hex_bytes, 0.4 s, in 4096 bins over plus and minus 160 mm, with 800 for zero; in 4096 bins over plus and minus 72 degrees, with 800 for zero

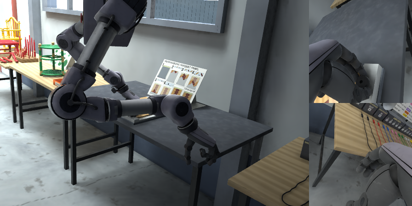R 185 468 861, 0 100 0, 98 0 22, 56, tips 15 11 124, 24 82 125, 5 82 125, -11 40 66, -27 38 59. L -86 566 1528, 0 100 0, -99 0 13, 18, tips 15 -30 124, 22 -64 125, 5 -62 126, -12 -41 57, -27 -38 53. Base. Camera 613, 2 30 95, 100 -7 0

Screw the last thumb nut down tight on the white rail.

8008008008008008006A08008008008008008008008008008008008008008008008018108127FE7F9C3BF6D8008008008008008008008008008008008007FD7F67E9800800800
